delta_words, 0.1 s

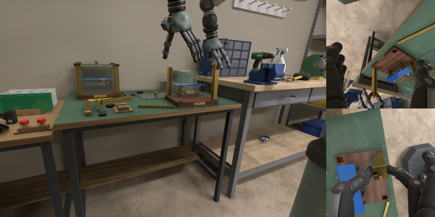R 292 28 923, 26 96 0, 30 -8 -95, 17, tips 0 -19 145, 23 79 145, 0 16 146, -23 78 145. L 67 -16 650, 17 95 24, -79 -1 61, 126, tips 0 76 145, 23 -74 147, 0 -74 147, -23 -74 147. Base. Camera 1027, 1 29 96, 100 -3 0

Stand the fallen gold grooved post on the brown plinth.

R left 1 down 5 close 15t500520491i500500500m500469484r500500500 L right 0t500500500i500500500m500500500r500501500 B500500500
